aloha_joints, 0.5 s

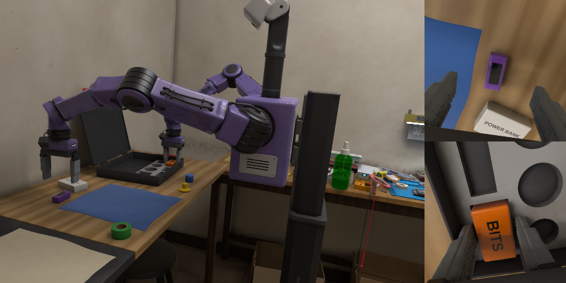R joints 130 34 28 106 -45 -60 146, 491 -229 831, 0 0 -100, 100 6 0, 49. L joints 113 24 39 57 -23 -84 -43, 646 275 881, 0 0 -100, 99 11 0, 89. Torso joints 681. Base. Camera -71 1024 1226, 28 -94 -21, -95 -30 7
[1.965, 0.411, 0.682, 0.992, -0.410, -1.472, -0.748, 0.95, 2.277, 0.586, 0.495, 1.849, -0.778, -1.040, 2.541, 0.52, 0.681, 0.000, 0.000, 0.000]

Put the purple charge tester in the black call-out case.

[1.885, 0.398, 0.665, 0.983, -0.458, -1.360, -0.786, 0.57, 2.445, 0.651, 0.503, 1.929, -0.690, -1.190, 2.506, 0.50, 0.680, 0.000, 0.000, 0.000]
